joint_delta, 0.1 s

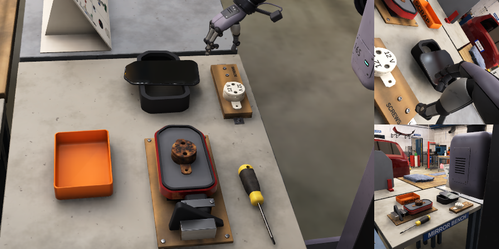R joints 41 117 93 129 49 5 -147, 304 -355 95, 5 2 -100, 97 22 6, 46, tips 15 5 104, 15 78 106, 5 50 95, -9 34 55. Torso joints 808. Base. Camera 665 871 969, -17 -73 -67, -98 18 6

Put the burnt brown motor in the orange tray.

R500500500500500500500534t499485500i504510499m500538510r500500500
